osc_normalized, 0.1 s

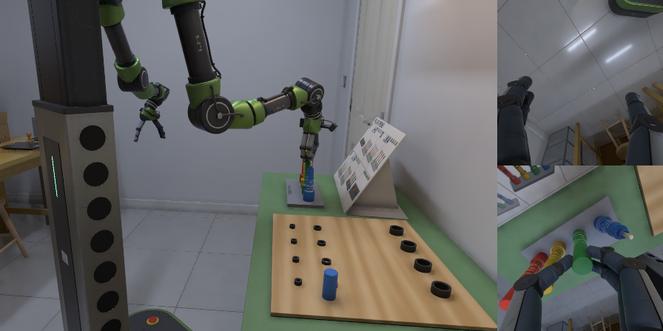R 544 -306 147, -5 0 -100, -97 -25 5, 16, tips 0 -16 144, 12 17 146, -12 17 146. L 441 594 98, 0 0 -100, -100 0 0, 126, tips 0 75 145, 12 -74 147, -12 -74 147. Base. Camera -451 -983 433, 69 68 -26, 70 -71 2

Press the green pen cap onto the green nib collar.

[-0.001, 0.001, 0.031, 0.000, 0.000, 0.000, 0.98, 0.000, 0.000, 0.000, 0.000, 0.000, 0.000, 0.000, 0.000, 0.000, 0.000, 0.000, 0.000, 0.000, 0.000, 0.000, -1.00, 0.000, 0.000, 0.000, 0.000, 0.000, 0.000, 0.000, 0.000, 0.000, 0.000, 0.000, 0.000]
